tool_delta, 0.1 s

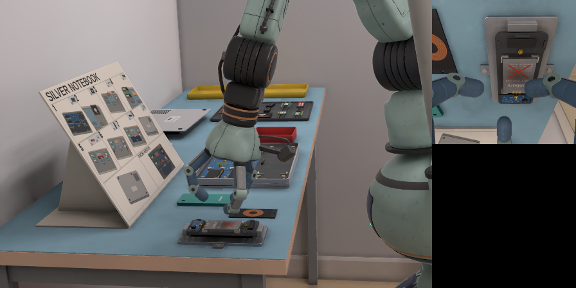R -11 383 1091, -23 97 5, -65 -12 -75, 50, tips 0 -33 134, 28 17 134, -28 17 134. Base. Camera 435, -1 24 97, 100 5 0

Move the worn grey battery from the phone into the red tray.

R500515510500498500500t500500500i500500500m500499499 B500500500
